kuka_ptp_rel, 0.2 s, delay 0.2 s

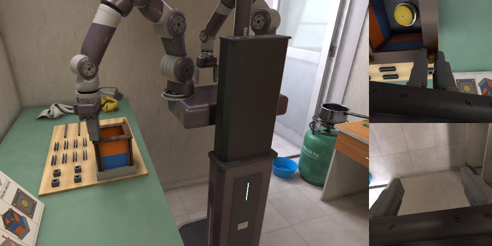R joints -24 3 28 112 0 37 24, 344 -62 214, 0 0 -100, 0 100 0, 94. L joints 110 12 29 104 0 34 -35, -58 514 181, 0 0 -100, -97 26 0, 15. Torso joints 773. Base. Camera -858 496 563, 86 -31 -41, -34 -94 1

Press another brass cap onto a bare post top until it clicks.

R: PTP_REL {A1 0.07, A2 -0.04, A3 -0.02, A4 0.02, A5 0.03, A6 0.04, A7 -0.09}
L: PTP_REL {A1 -0.22, A2 0.39, A3 -0.07, A4 -0.30, A5 -0.49, A6 0.27, A7 0.68}
L: GRIP(0.0)
